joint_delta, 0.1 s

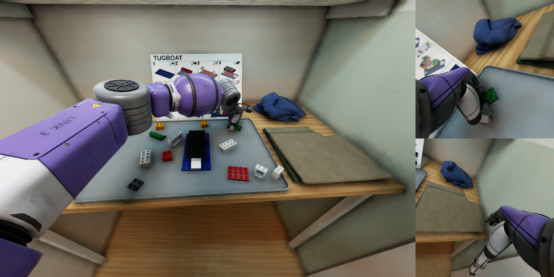R joints 132 78 -75 117 -106 83 -134, 513 -335 165, 0 0 -100, 99 -14 0, 96, tips 15 -12 123, 21 106 124, 4 106 125, -13 107 122. L joints 125 22 -99 60 71 -52 41, 736 99 3, 0 0 -100, -99 13 0, 16, tips 17 -24 107, 17 -67 108, 6 -44 75, -10 -40 66. Torso joints 276. Base. Head 21 39. Camera 204 30 369, 72 27 -63, 35 -94 0

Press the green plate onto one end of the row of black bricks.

L502503500505500498501485t500497499i501504498m500500498r500500499 B500500500
